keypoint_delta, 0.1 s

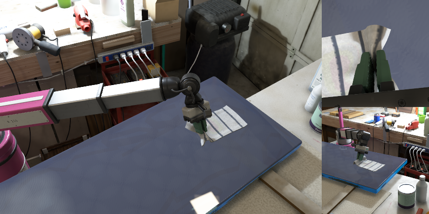R 163 869 753, 27 87 -41, -84 1 -54, 8. Camera 1867, 1 71 71, 100 -1 0

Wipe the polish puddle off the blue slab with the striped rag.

R481501489504500502496500497
